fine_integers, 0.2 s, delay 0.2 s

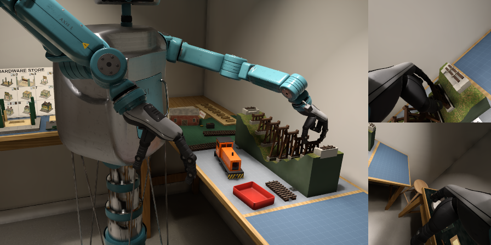R 372 -429 307, 0 0 -100, 100 0 0, 96, tips 15 -12 123, 21 106 124, 4 106 125. L 656 230 181, 0 0 -100, -74 -67 0, 37, tips 15 -12 124, 15 -82 126, 6 -46 62. Base. Camera 626 -967 608, -34 88 -32, 93 37 2
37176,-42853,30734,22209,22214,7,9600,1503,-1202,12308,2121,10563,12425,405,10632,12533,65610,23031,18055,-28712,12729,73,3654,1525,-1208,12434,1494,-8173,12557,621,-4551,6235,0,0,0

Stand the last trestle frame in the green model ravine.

37177,-42855,30731,22209,22214,6,9600,1500,-1198,12309,2123,10560,12426,403,10630,12534,65609,23031,17555,-28715,12725,81,2110,1624,-2619,12310,1610,-6788,12436,624,-4554,6226,-1,16,1
